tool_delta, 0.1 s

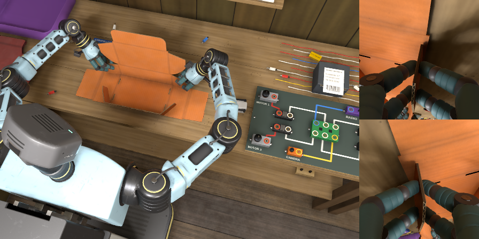R -35 1132 667, -58 81 6, -38 -20 -90, 0, tips 18 -5 130, 19 7 131, -19 7 129, -19 -6 130. L -344 1131 754, 51 82 -26, 15 21 97, 0, tips 18 5 129, 19 -7 131, -19 -10 133, -19 1 125. Base. Camera 1181, -4 91 40, 100 4 0

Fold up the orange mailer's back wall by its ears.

R501500502500503500501t500524485i500465471m500463468r500521490 L500501501499503500500t500480488i500538468m500538473r500478487 B500500500
